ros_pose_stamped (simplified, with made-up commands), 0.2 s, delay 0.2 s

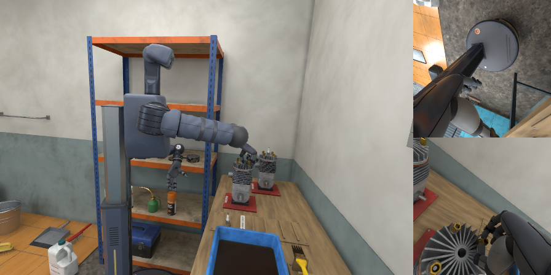R 579 57 255, 0 0 -100, 90 -44 0, 3, tips 18 34 106, 18 60 108, 7 45 63, -9 42 57, -22 42 51. L 199 151 119, 26 -88 -40, 57 -20 80, 96, tips 15 12 123, 21 -106 124, 4 -106 125, -13 -107 122, -28 -104 102. Base. Camera 116 -969 602, 20 96 -18, 98 -19 5
right_pose: {position: {x: 0.5789, y: 0.0571, z: 0.2555}, orientation: {x: -0.850, y: -0.527, z: -0.002, w: 0.000}}
right_gripper: {position: 0.0033}
right_thumb: {thumb_x: 0.0179, thumb_y: 0.0338, thumb_z: 0.1058}
right_index: {index_x: 0.0182, index_y: 0.0596, index_z: 0.1078}
right_middle: {middle_x: 0.0068, middle_y: 0.0448, middle_z: 0.0631}
right_ring: {ring_x: -0.0094, ring_y: 0.0418, ring_z: 0.0567}
right_little: {little_x: -0.0218, little_y: 0.0416, little_z: 0.0510}
left_pose: {position: {x: 0.1990, y: 0.1509, z: 0.1191}, orientation: {x: 0.772, y: 0.326, z: -0.061, w: 0.543}}
left_gripper: {position: 0.0960}
left_thumb: {thumb_x: 0.0151, thumb_y: 0.0120, thumb_z: 0.1231}
left_index: {index_x: 0.0211, index_y: -0.1057, index_z: 0.1242}
left_middle: {middle_x: 0.0040, middle_y: -0.1062, middle_z: 0.1253}
left_ring: {ring_x: -0.0125, ring_y: -0.1069, ring_z: 0.1216}
left_little: {little_x: -0.0281, little_y: -0.1044, little_z: 0.1022}
base: {forward: 0.0000, left: 0.0000, turn_left: 0.000}

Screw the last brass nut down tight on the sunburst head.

right_pose: {position: {x: 0.5790, y: 0.0560, z: 0.2548}, orientation: {x: -0.585, y: -0.811, z: 0.002, w: 0.002}}
right_gripper: {position: 0.0084}
right_thumb: {thumb_x: 0.0179, thumb_y: 0.0298, thumb_z: 0.1058}
right_index: {index_x: 0.0173, index_y: 0.0641, index_z: 0.1076}
right_middle: {middle_x: 0.0067, middle_y: 0.0440, middle_z: 0.0639}
right_ring: {ring_x: -0.0095, ring_y: 0.0411, ring_z: 0.0583}
right_little: {little_x: -0.0213, little_y: 0.0414, little_z: 0.0511}
left_pose: {position: {x: 0.1986, y: 0.1496, z: 0.1192}, orientation: {x: 0.772, y: 0.326, z: -0.061, w: 0.542}}
